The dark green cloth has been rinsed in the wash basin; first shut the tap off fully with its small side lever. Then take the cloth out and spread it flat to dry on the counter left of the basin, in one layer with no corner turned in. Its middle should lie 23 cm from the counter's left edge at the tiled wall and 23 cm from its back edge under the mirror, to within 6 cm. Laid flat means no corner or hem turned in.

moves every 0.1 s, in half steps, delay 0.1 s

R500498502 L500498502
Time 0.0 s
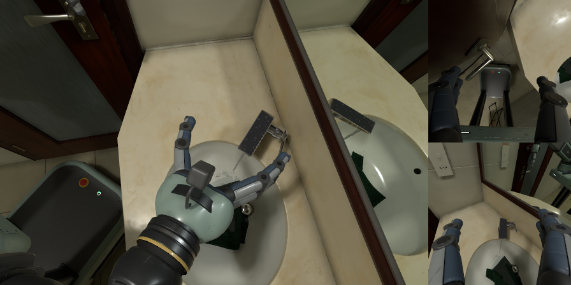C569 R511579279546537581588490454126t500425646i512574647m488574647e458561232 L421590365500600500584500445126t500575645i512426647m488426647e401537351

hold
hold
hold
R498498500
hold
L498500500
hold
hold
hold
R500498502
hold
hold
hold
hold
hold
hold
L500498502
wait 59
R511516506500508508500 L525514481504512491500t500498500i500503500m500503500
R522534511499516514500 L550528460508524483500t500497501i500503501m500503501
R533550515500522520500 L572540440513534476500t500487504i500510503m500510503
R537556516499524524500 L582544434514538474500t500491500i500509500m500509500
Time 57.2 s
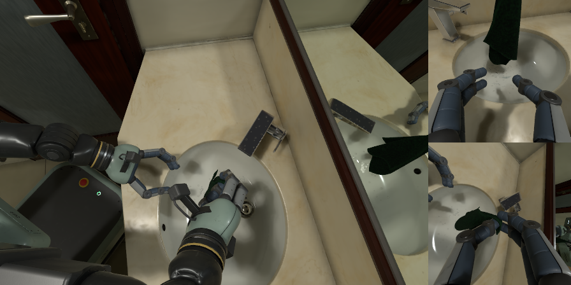C569 R511608270526569567568438538000t500494646i512504647m488504647e471571231 L480645280581556484481500402044t500531646i512470647m488470647e405607289

hold
hold
hold
hold
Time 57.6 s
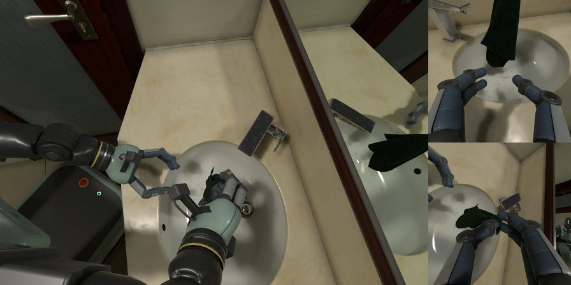C569 R511608270526569567568438538000t500494646i512504647m488504647e471571231 L480645280581556484481500402044t500531646i512470647m488470647e405607289

hold
hold
hold
hold
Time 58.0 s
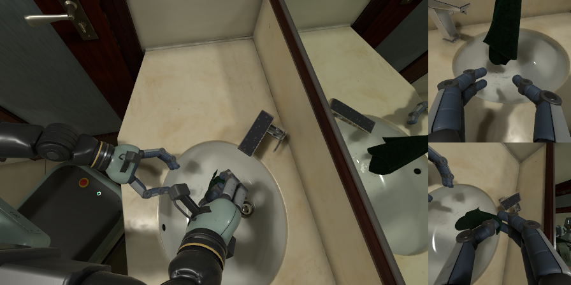C569 R511608270526569567568438538000t500494646i512504647m488504647e471571231 L480645280581556484481500402044t500531646i512470647m488470647e405607289

hold
hold
hold
hold
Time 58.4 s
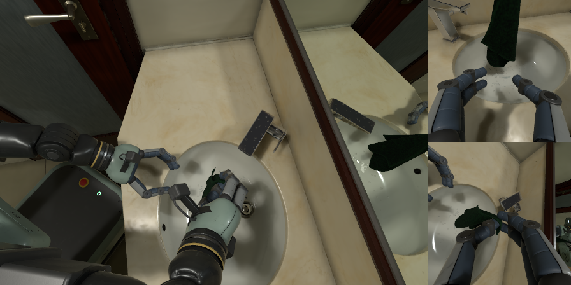C569 R511608270526569567568438538000t500494646i512504647m488504647e471571231 L480645280581556484481500402044t500531646i512470647m488470647e405607289

hold
hold
hold
hold
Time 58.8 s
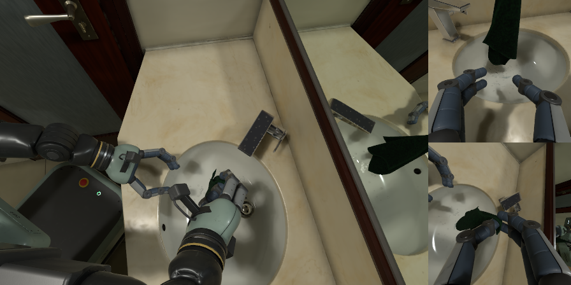C569 R511608270526569567568438538000t500494646i512504647m488504647e471571231 L480645280581556484481500402044t500531646i512470647m488470647e405607289

hold
hold
hold
hold
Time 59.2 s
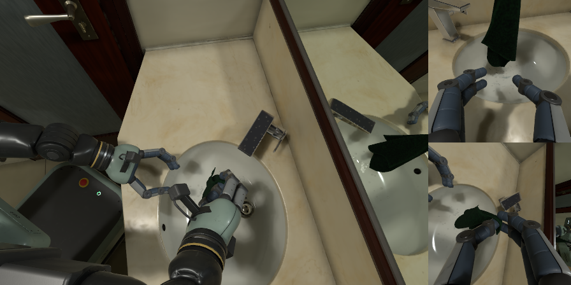C569 R511608270526569567568438538000t500494646i512504647m488504647e471571231 L480645280581556484481500402044t500531646i512470647m488470647e405607289

hold
hold
hold
hold
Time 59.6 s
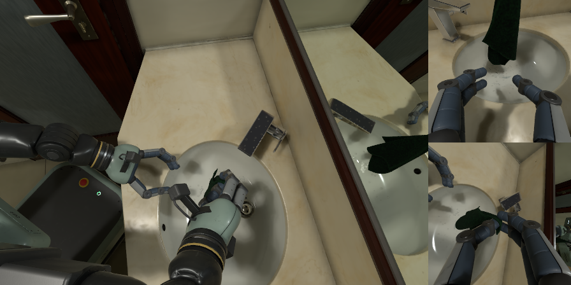C569 R511608270526569567568438538000t500494646i512504647m488504647e471571231 L480645280581556484481500402044t500531646i512470647m488470647e405607289

hold
hold
hold
hold
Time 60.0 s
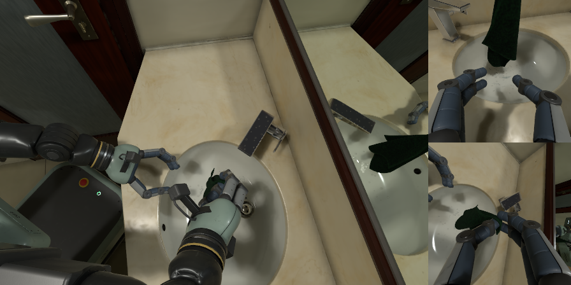C569 R511608270526569567568438538000t500494646i512504647m488504647e471571231 L480645280581556484481500402044t500531646i512470647m488470647e405607289

hold
hold
hold
hold
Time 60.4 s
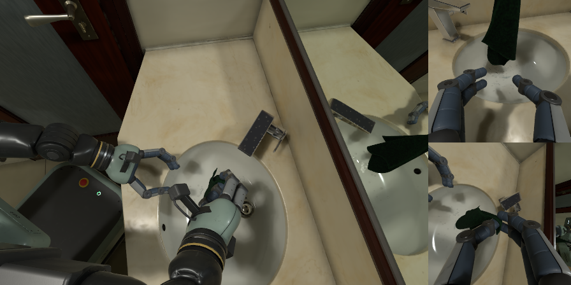C569 R511608270526569567568438538000t500494646i512504647m488504647e471571231 L480645280581556484481500402044t500531646i512470647m488470647e405607289

hold
hold
hold
hold
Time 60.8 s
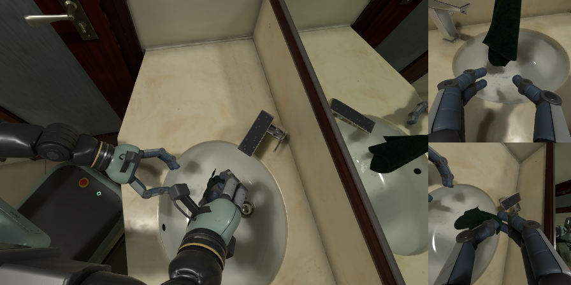C569 R511608270526569567568438538000t500494646i512504647m488504647e471571231 L480645280581556484481500402044t500531646i512470647m488470647e405607289

hold
hold
hold
hold
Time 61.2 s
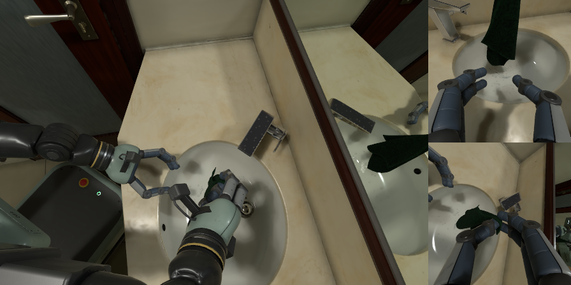C569 R511608270526569567568438538000t500494646i512504647m488504647e471571231 L480645280581556484481500402044t500531646i512470647m488470647e405607289

hold
hold
hold
hold
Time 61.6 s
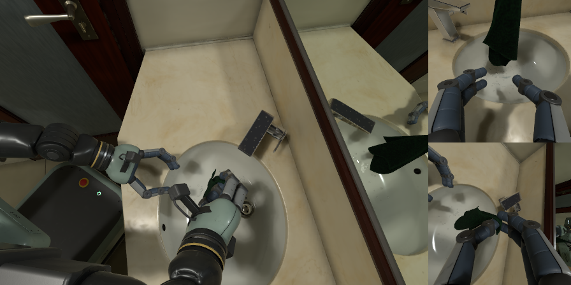C569 R511608270526569567568438538000t500494646i512504647m488504647e471571231 L480645280581556484481500402044t500531646i512470647m488470647e405607289

hold
hold
hold
hold
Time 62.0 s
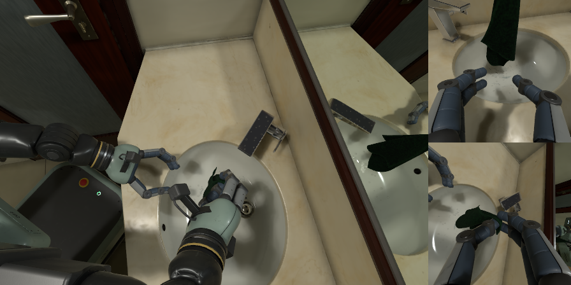C569 R511608270526569567568438538000t500494646i512504647m488504647e471571231 L480645280581556484481500402044t500531646i512470647m488470647e405607289

hold
hold
hold
hold
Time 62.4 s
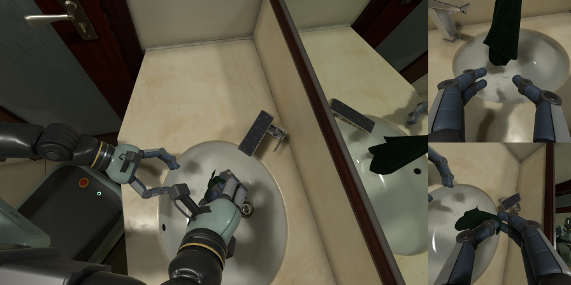C569 R511608270526569567568438538000t500494646i512504647m488504647e471571231 L480645280581556484481500402044t500531646i512470647m488470647e405607289

hold
hold
hold
hold
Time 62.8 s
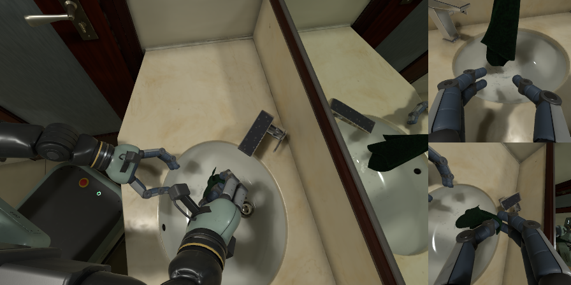C569 R511608270526569567568438538000t500494646i512504647m488504647e471571231 L480645280581556484481500402044t500531646i512470647m488470647e405607289

hold
hold
hold
hold
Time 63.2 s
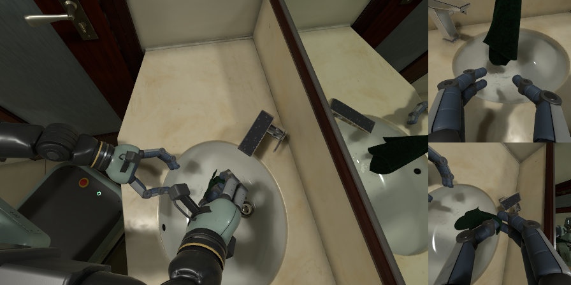C569 R511608270526569567568438538000t500494646i512504647m488504647e471571231 L480645280581556484481500402044t500531646i512470647m488470647e405607289

hold
hold
hold
hold
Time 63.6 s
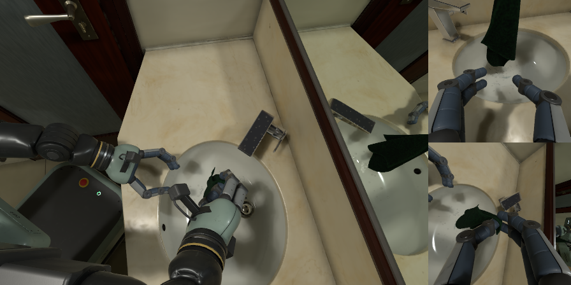C569 R511608270526569567568438538000t500494646i512504647m488504647e471571231 L480645280581556484481500402044t500531646i512470647m488470647e405607289

hold
hold
hold
hold
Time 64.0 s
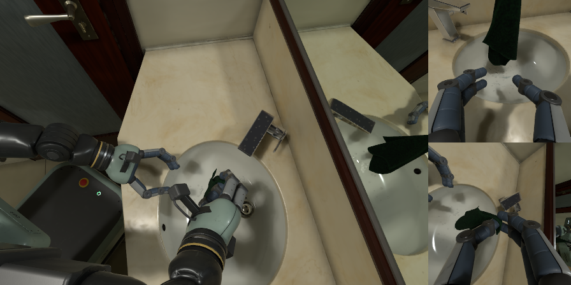C569 R511608270526569567568438538000t500494646i512504647m488504647e471571231 L480645280581556484481500402044t500531646i512470647m488470647e405607289

hold
hold
hold
hold
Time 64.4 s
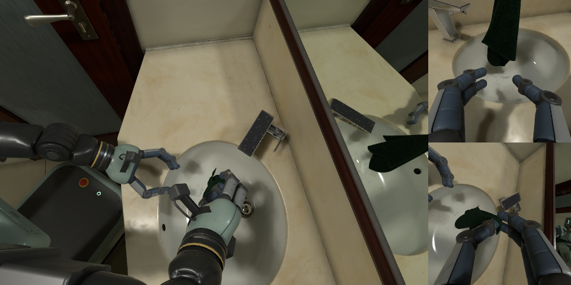C569 R511608270526569567568438538000t500494646i512504647m488504647e471571231 L480645280581556484481500402044t500531646i512470647m488470647e405607289

hold
hold
hold
hold
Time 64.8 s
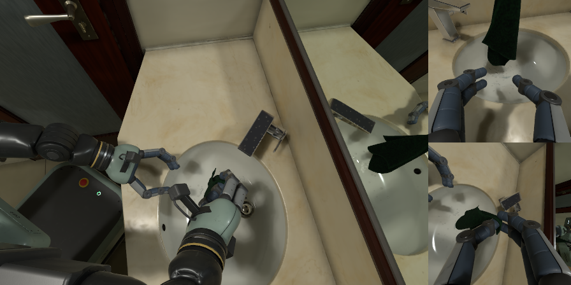C569 R511608270526569567568438538000t500494646i512504647m488504647e471571231 L480645280581556484481500402044t500531646i512470647m488470647e405607289

hold
R500498502498494498500 L500498502500502500500
R500498500497488495500 L501496504500504500500
R500498500496476489500 L503496507498508500500
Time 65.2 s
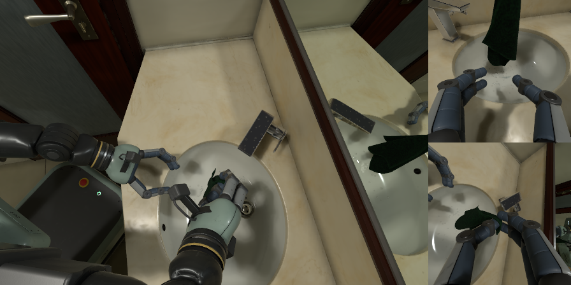C569 R511608270526569567568437539000t500494646i512504647m488504647e471571231 L480645280581556484480500402044t500531646i512470647m488470647e405607289

R500498500496466483500 L505494507498512500500
R500498502494460480500 L506494510498516498500
R500496502494456478500 L506492510500518498500
R500496502494454478500 L506492510500518498500
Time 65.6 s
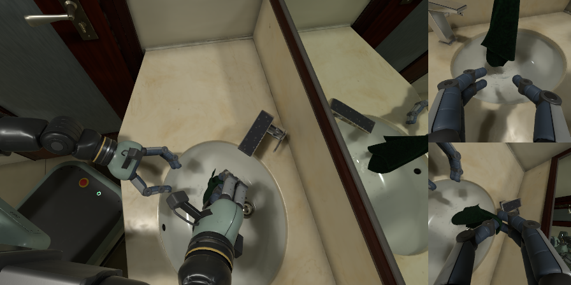C569 R511608270520569569554433551000t500494646i512504647m488504647e474571230 L481645281580556478474500403044t500531646i512470647m488470647e407607292

R500496500494454478500 L507492508498516498500
R502498500494454478500 L506492510498516498500
R502498502494454478500 L506492510498516498500
R502498502494454478500 L506492510500518498500
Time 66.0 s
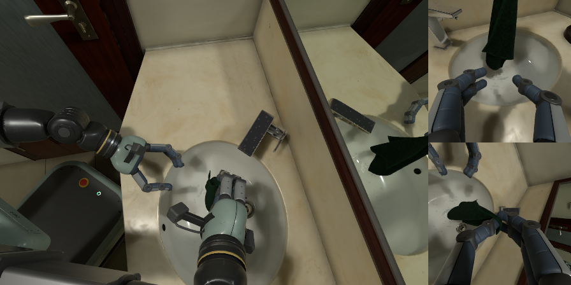C569 R511608269510570571531430564000t500494646i512504647m488504647e480571229 L482644282578555471465500406044t500531646i512470647m488470647e409607297

R500496502494456478500 L506492510498518498500t500499500i500501500m500501500
R500496502494456478500 L506492510498518498500
R500496502493456478500 L506492510498516498500
R502496502492456480500 L506492510500516498500
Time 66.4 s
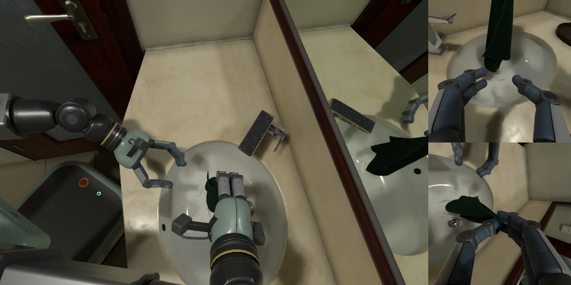C569 R512608270501571570506430571000t500494646i512504647m488504647e486570229 L483643283576554463456500410043t500531646i512471647m488471647e411607301

R500496502494458480500 L505494507500514498500
R500496502495466485500 L503494505500512500500
R500498502496476489500 L501496504498508500500
L501496504
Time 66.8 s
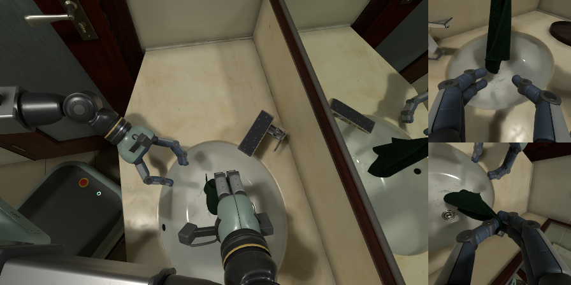C569 R512608270493574567483433572000t500494646i512504647m488504647e491568231 L484642283573553457450500414042t500530646i512471647m488471647e414606305

hold
L500498502500502500500
hold
hold
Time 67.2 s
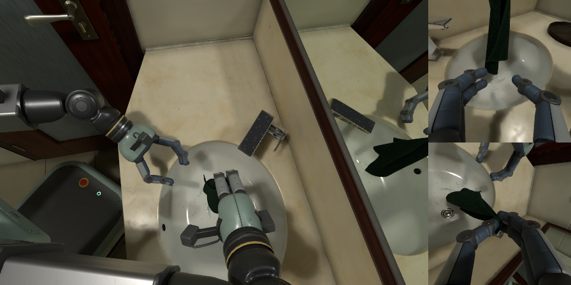C569 R512608270492574566480434572000t500494646i512504647m488504647e492568231 L484642284572553456448500414042t500530646i512471647m488471647e415606306

hold
hold
hold
hold
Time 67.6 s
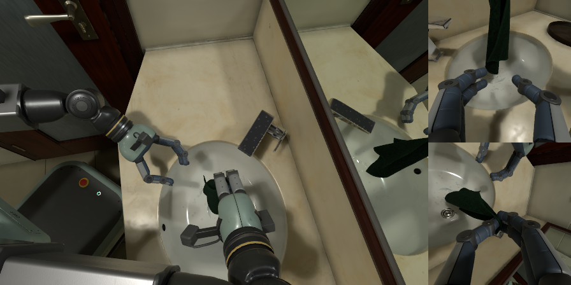C569 R512608270492574566480434572000t500494646i512504647m488504647e492568231 L484642284572553456448500415042t500530646i512471647m488471647e415606307

hold
hold
hold
hold
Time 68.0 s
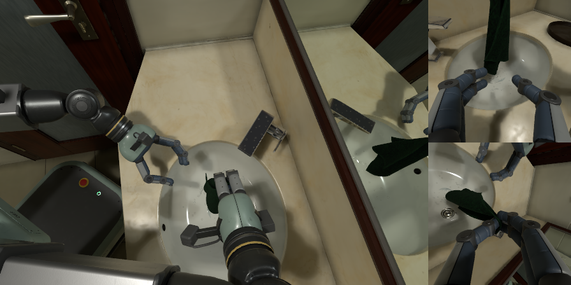C569 R512608270492574566480434572000t500494646i512504647m488504647e492568231 L484642284572553456448500415042t500530646i512471647m488471647e415606306

hold
hold
hold
hold
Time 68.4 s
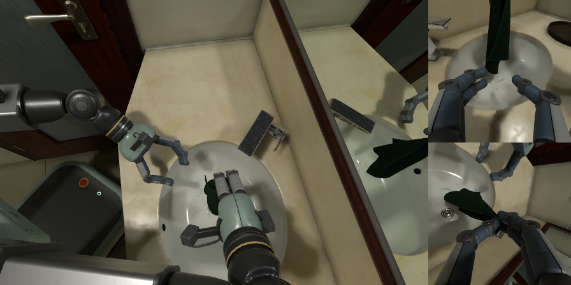C569 R512608270492574566480434572000t500494646i512504647m488504647e492568231 L484642284572553456448500415042t500530646i512471647m488471647e415606306

hold
hold
hold
hold
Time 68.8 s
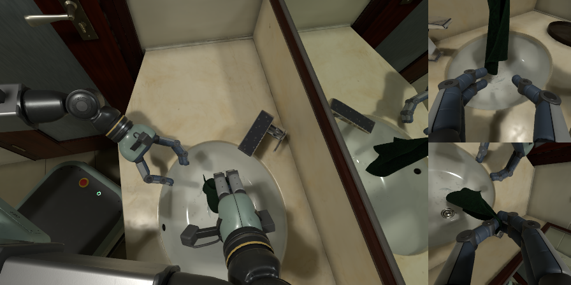C569 R512608270492574566480434572000t500494646i512504647m488504647e492568231 L484642284572553456448500415042t500530646i512471647m488471647e415606306

hold
hold
hold
hold
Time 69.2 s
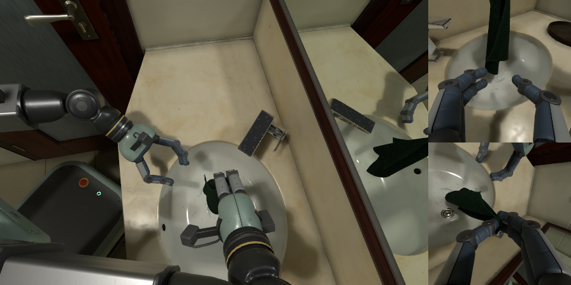C569 R512608270492574566480434572000t500494646i512504647m488504647e492568231 L484642284572553456448500415042t500530646i512471647m488471647e415606306

hold
hold
hold
hold
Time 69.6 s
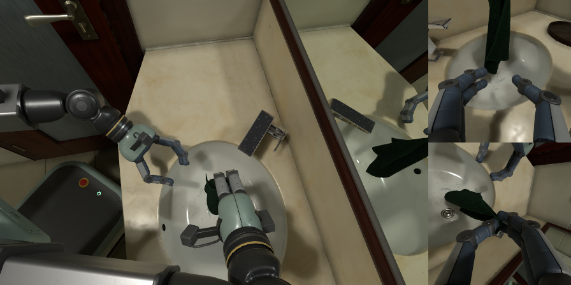C569 R512608270492574566480434572000t500494646i512504647m488504647e492568231 L484642284572553456448500415042t500530646i512471647m488471647e415606306

hold
hold
hold
hold
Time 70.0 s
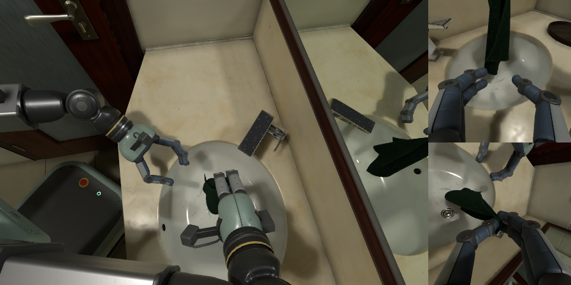C569 R512608270492574566480434572000t500494646i512504647m488504647e492568231 L484642284572553456448500415042t500530646i512471647m488471647e415606306

hold
hold
hold
hold
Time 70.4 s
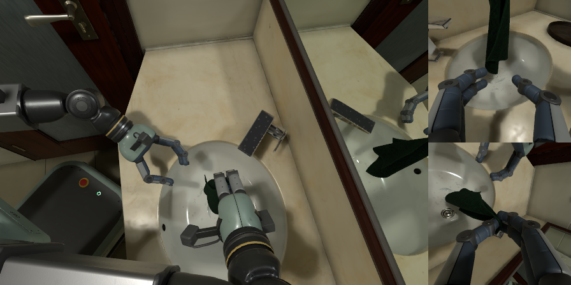C569 R512608270492574566480434572000t500494646i512504647m488504647e492568231 L484642284572553456448500415042t500530646i512471647m488471647e415606306

hold
hold
hold
hold
